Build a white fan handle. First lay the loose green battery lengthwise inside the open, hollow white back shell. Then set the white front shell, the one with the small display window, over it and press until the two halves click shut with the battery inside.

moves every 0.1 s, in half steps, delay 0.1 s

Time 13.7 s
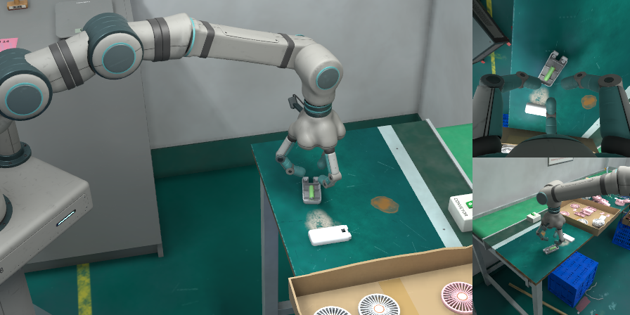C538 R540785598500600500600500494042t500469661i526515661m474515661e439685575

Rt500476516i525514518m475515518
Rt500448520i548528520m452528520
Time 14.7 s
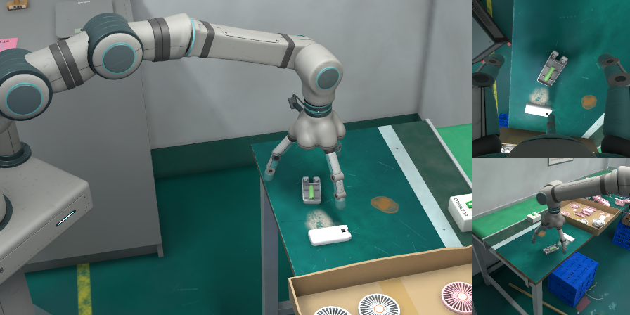C538 R540785598500600500600500494185t500394679i591553679m409553679e439685575

R503500473500470500500t500513500i490494500m511494500
R505500462500454500500t500512500i490494500m510494500
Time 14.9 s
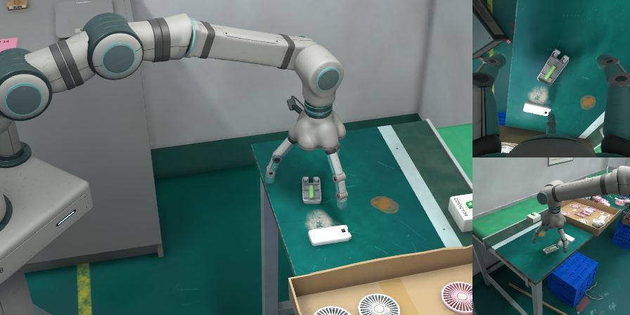C538 R540785596500600500600500502181t500401679i587550679m413550679e440685575

R506500459500438500500t500507500i491495500m509494500
R506500459500430500500t500506500i491494500m510494500
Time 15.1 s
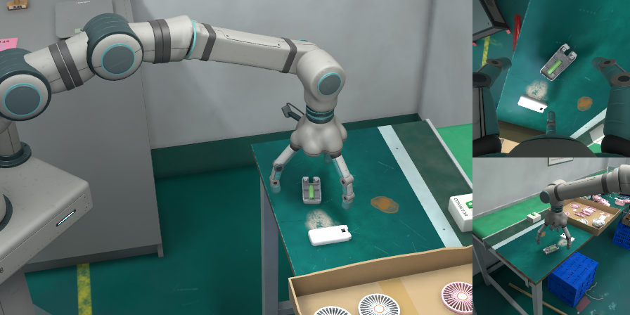C538 R541786591500600500596500529164t500409679i579546679m421546679e440684572

R506500459499428498500t500505500i491494500m510494500
R505500462499426498500t500505500i491495500m510495500
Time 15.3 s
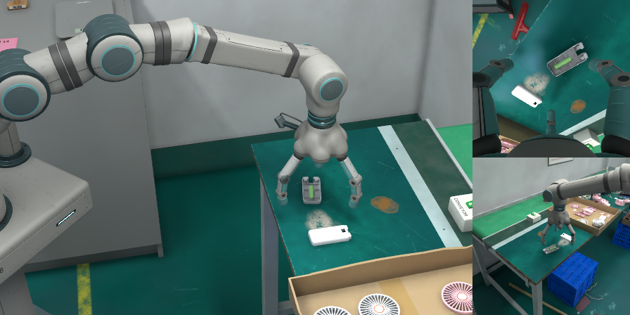C538 R541786586500600500584500554151t500413679i573542679m428542679e440683570

R505500462500426500500t500507500i490495500m510495500
R505500462500426500500t500508500i490495500m510494500
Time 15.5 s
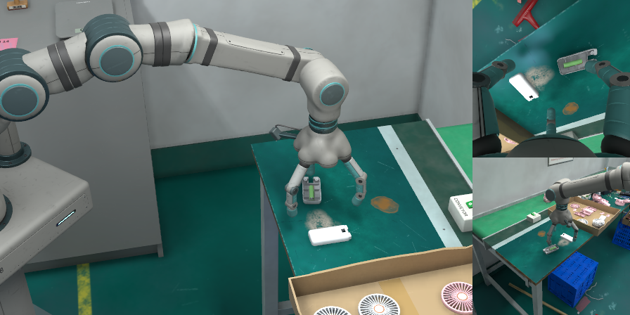C538 R542786582500600500566500576141t500416679i568539679m433539679e441682568

R505500465500426500500t500508500i490494500m510494500
R505500465500432500500t500508500i490494500m510494500
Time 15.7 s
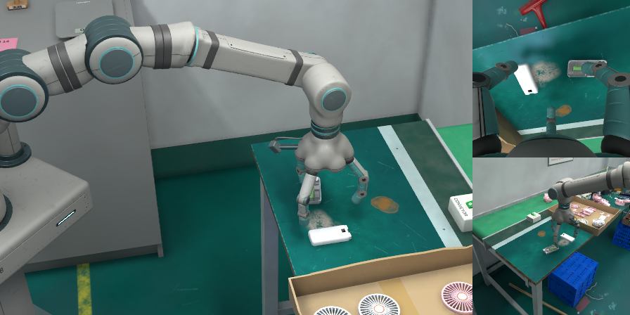C538 R542786578500600501541499591128t500421679i562536679m439535679e441682566

R505500465500438500500t500508500i490494500m510494500
R505500469497448499500t500509500i490494500m510494500
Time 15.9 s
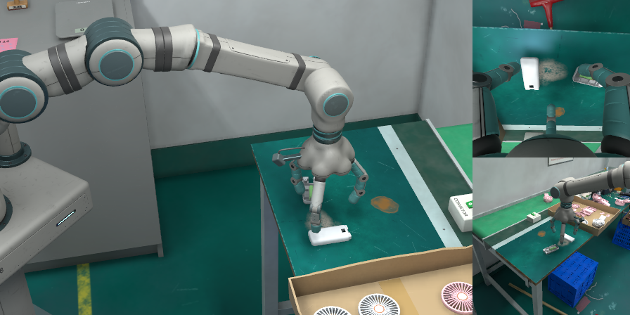C538 R543786574500600501518499598116t500426679i556532679m445532679e442682564

R504500472497458499500t500509500i490494500m510494500
R503500477500468500500t500509500i489494500m511494500
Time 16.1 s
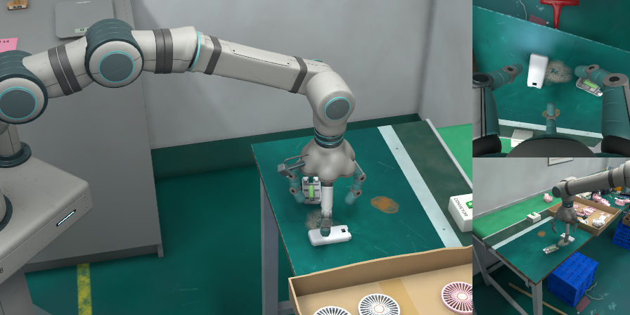C538 R543786572500600500505500600106t500430679i552530679m449529679e442682564

R503500482500476500500t500511500i490495500m505497500
R504500486500482500500t500512500i495497500m505497500
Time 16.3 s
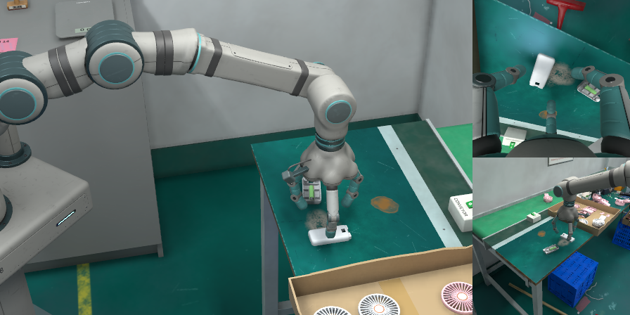C538 R544786569500600500494500600093t500436679i546526679m455526679e442682563

R502500487500486500500t500512500i497498500
R500500488500490500500t500503500
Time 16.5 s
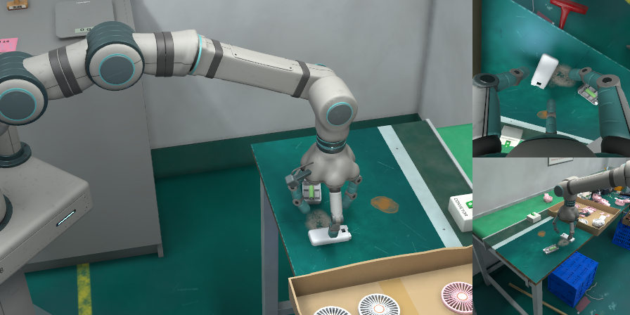C538 R544786567500600500486500599082t500446679i542524679m458524679e442682562

R499500491500492500500t500503499i494496498m506496498
Rt500505500i499500500m501500500
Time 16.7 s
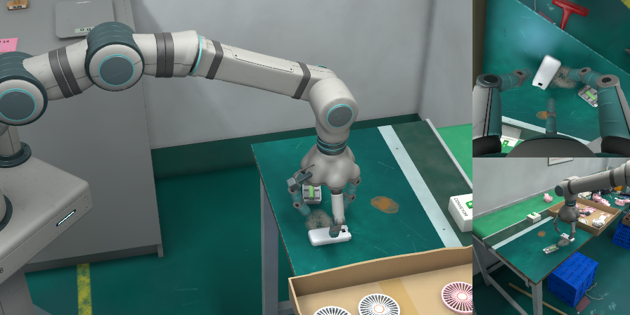C538 R544786566500600500483500599079t500447679i541523679m459523679e442682561

Rt500504499i496498499m503498499
Rt500506499i495497499m505497499
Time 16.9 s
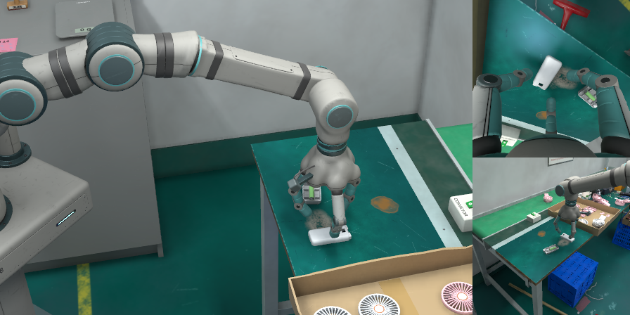C538 R544786566500600500483500598074t500451679i539523679m461523678e442682561

Rt500502500i502501500m498501500
R502502499
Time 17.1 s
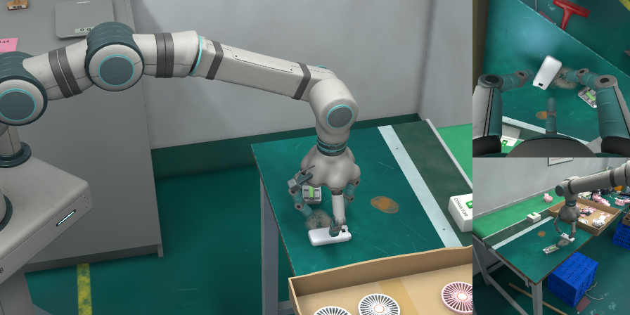C538 R544786566500600500483500598069t500452678i536521678m463521678e442682561

R502518499
R500534500
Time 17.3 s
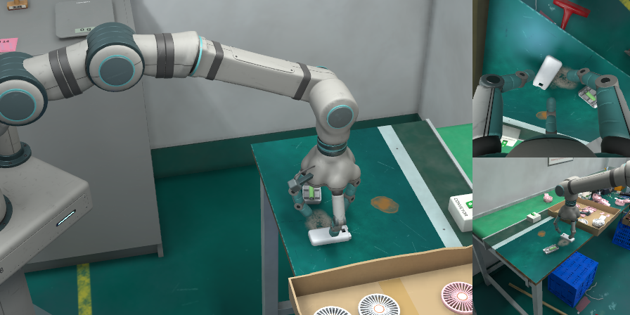C538 R544787566500600500483500598073t500453679i540523678m460523678e442682561

R500538500
R500532500t500505500i496498500m503498500
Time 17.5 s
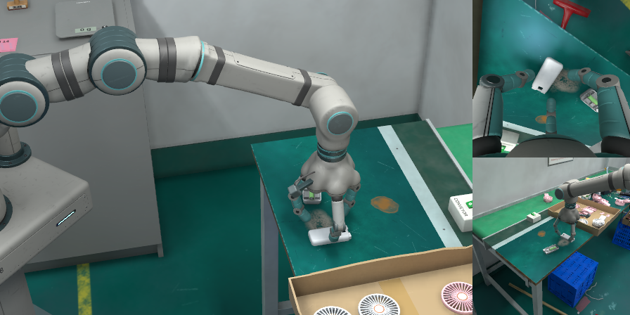C538 R544792566500600500483500598075t500453679i541524679m459523678e444685561

R500524500
R500518500m503498500
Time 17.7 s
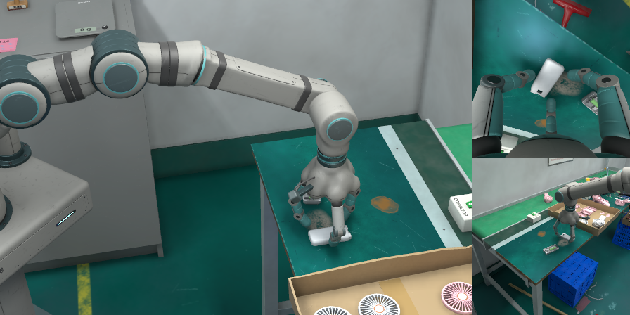C538 R544795566500600500483500598069t500456679i538522679m461522678e444687562

R500508500t500505500i496498500m503498500
Ri497498500m503498500
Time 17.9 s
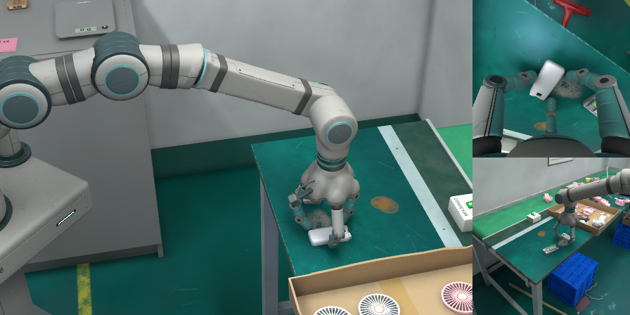C538 R544796566500600500483500598066t500458679i537521678m462521678e444687562

R500500500t500504500i497498500m503498500
Rt500505500i497498500m503498500
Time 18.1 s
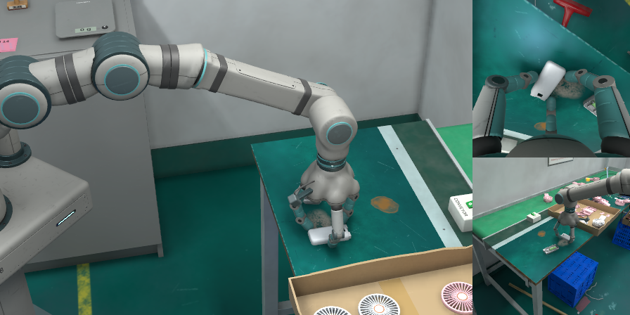C538 R544796566500600500483500598061t500461679i535520679m464520678e444687562

Rt500499500i496498500m503498500
Rt500499500i501500500m504498500
hold
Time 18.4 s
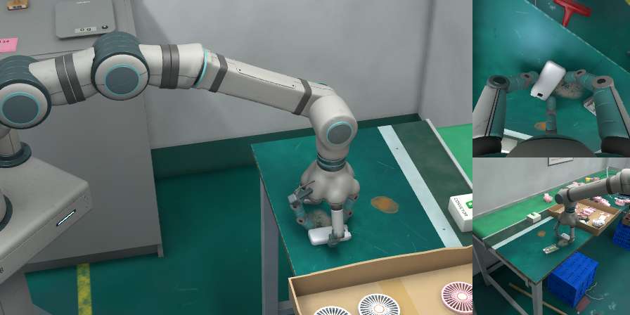C538 R544796566500600500483500598059t500460679i533520679m466520679e444687562

Rm504498500
Rm504497500
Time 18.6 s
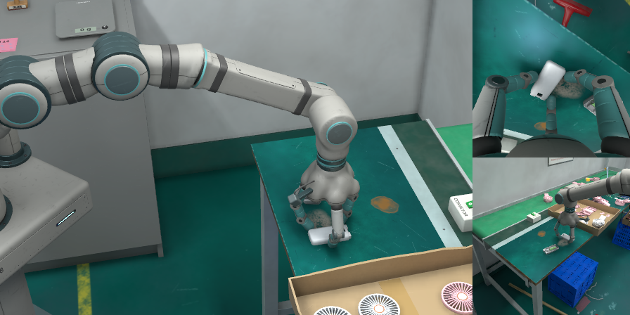C538 R544796566500600500483500598059t500460679i535520679m468519679e444687562

Rm504497500
Rm504497500
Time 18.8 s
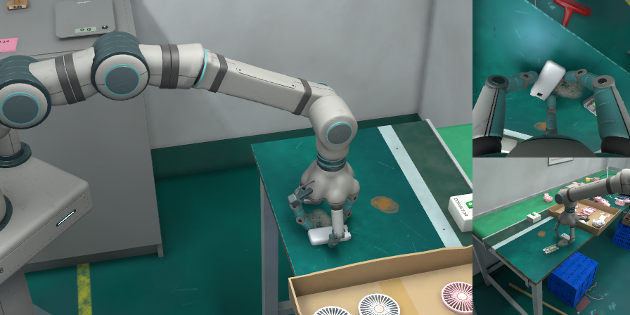C538 R544796566500600500483500598059t500460679i535520679m469518679e444687562

Rm505497500
R499498498m505496500
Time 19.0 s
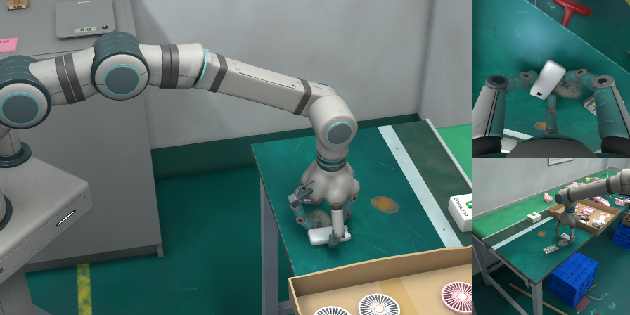C538 R544796566500600500483500598058t500459679i535520679m470518679e444687562

R499482498500498500500m505496499
R500462500500492500500t500503499i498499499m503498498
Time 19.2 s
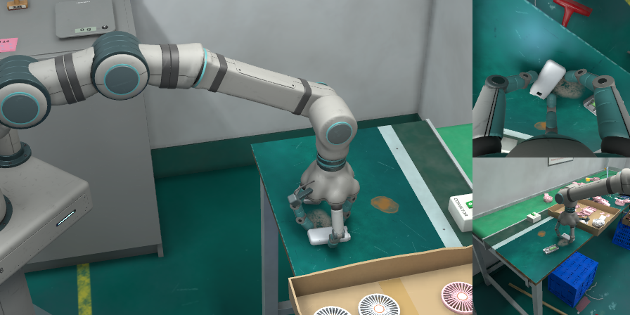C538 R544795566500600501482500598057t500459679i535520679m473517680e444686561

R502440503500476500500t500507498i494496498m505496497
R498430508498458501500i493496498m505496497
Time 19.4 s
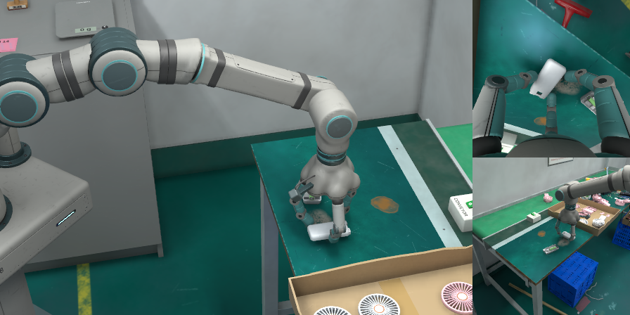C538 R544789566500600501474499597054t500460679i534520678m473517679e443683561

R495430519500446500500i495497499
R490442534500440500500t500506498i498498499m504494497
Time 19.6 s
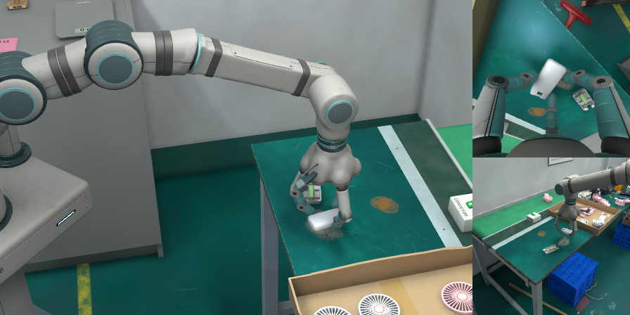C538 R544782567500600500460500592052t500460679i531519678m474517679e442681561

R486462548498438501500i500498500m504494498
R485476558498436501500m503494498
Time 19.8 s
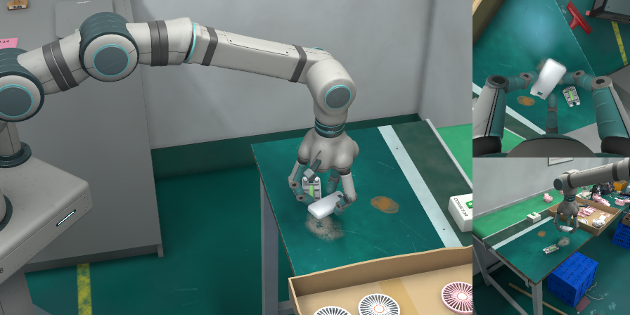C538 R543776573500600500435500576051t500460679i531518677m475517678e439677564

R483488561501434502500
R484490563501436502500
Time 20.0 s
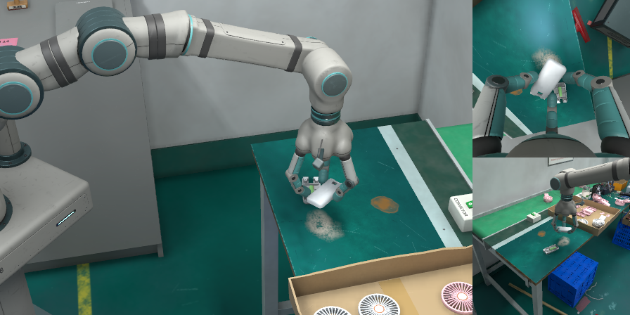C538 R541775580500600500418500557052t500460679i531518678m474517678e438676567

R484494563500440500500m502493498
R485494565502444499500
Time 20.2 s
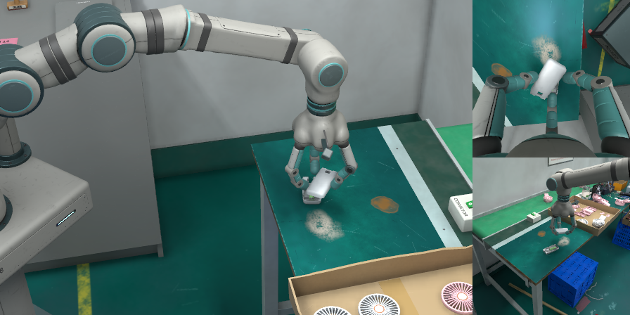C538 R539774585499600500409500541052t500460679i531518678m474517678e438676568

R485496560502454499500
R485498553500464500500
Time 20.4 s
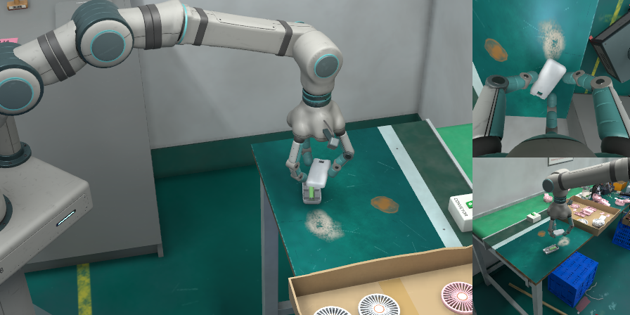C538 R537774594500600500402500518052t500460679i531518678m474516678e436676573

R489504541500476500500
R491510528501486502500
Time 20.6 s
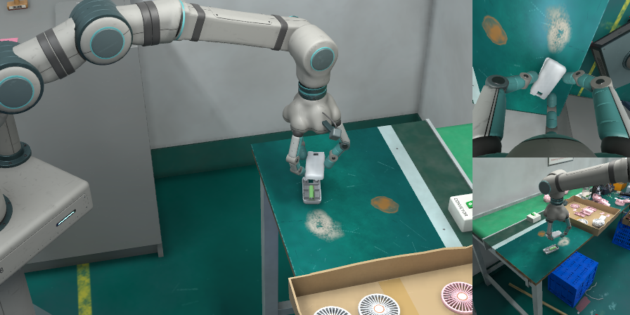C538 R536774599500600500400500508052t500460679i531518678m474516678e435676575

R495512515
R499510505500498500500i501497499
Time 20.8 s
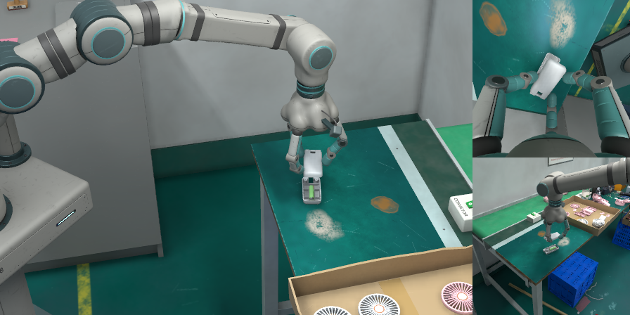C538 R535775601499600500400499505052t500460679i531518678m474516678e435677575

hold
hold
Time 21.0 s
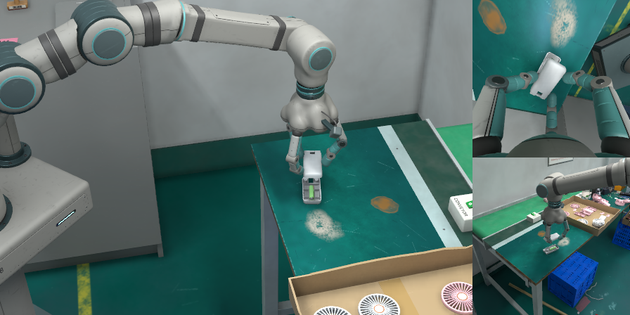C538 R535776601499600500400499505052t500460679i531518677m474516678e435677576

hold
hold
R501524502
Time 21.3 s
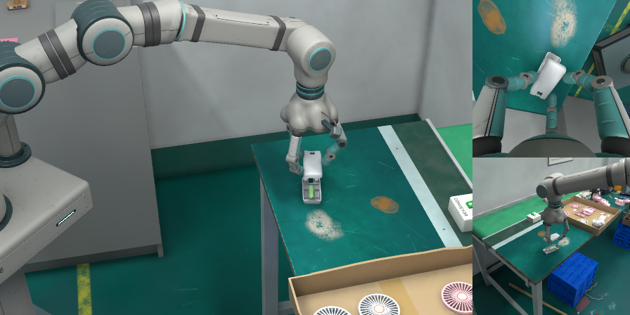C538 R535776601499600500400499505052t500460679i531518677m474516678e436677576

R502550503500498500500
R499560503
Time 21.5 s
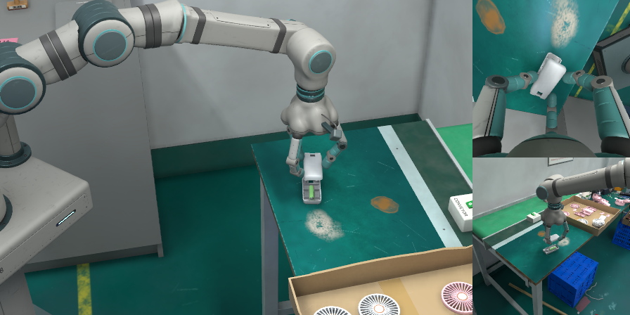C538 R536780601499600500400499505052t500460679i531518677m474516678e436678576

R500550504501498497500
R499542503
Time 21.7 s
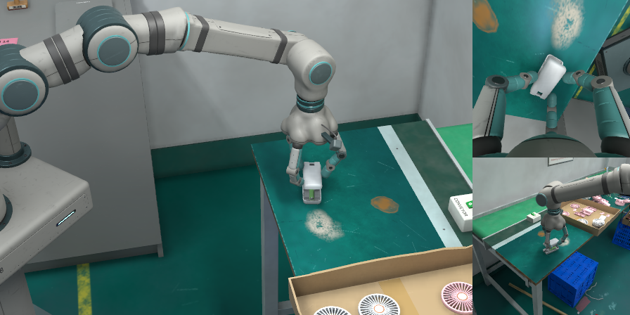C538 R536786601499600500400499504052t500460679i531518677m474516678e437682577

R500530500
R502520499i502497500
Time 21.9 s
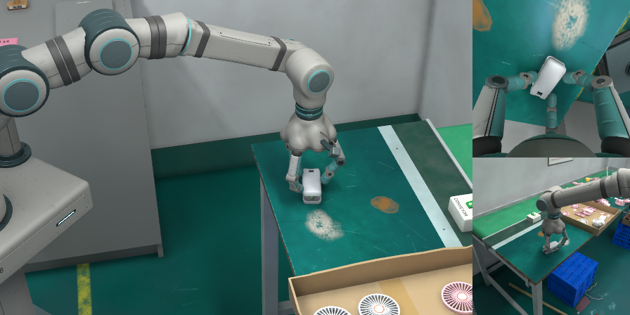C538 R536791602500600500400500503052t500460679i531518677m474516678e438684577

R500516500
R500510500
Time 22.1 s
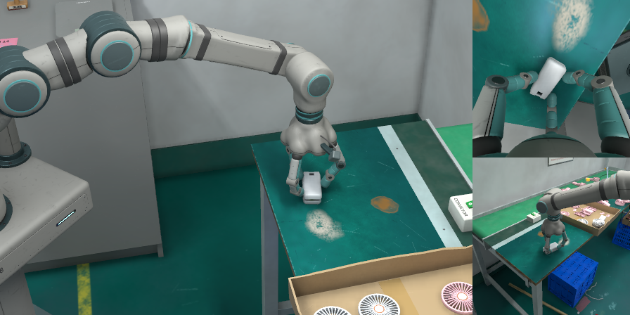C538 R536793602500600500400500503052t500460679i531517677m474516678e438685577

R497506499t500505498i501498500m501495499
R497504499t500502500i500499500m500498500
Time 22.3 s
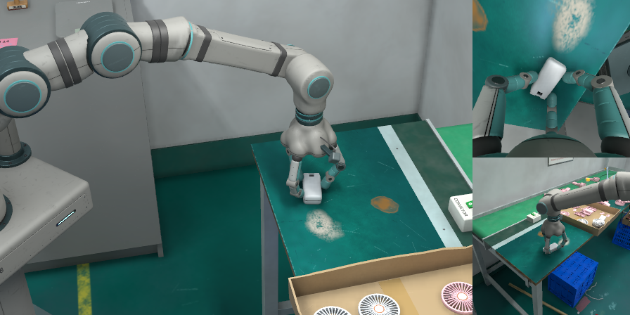C538 R536793602500600500400500503052t500460679i532517677m474516678e438685577

Rt500499500i501501500m499501500
Rt500497500i503502500m497502500
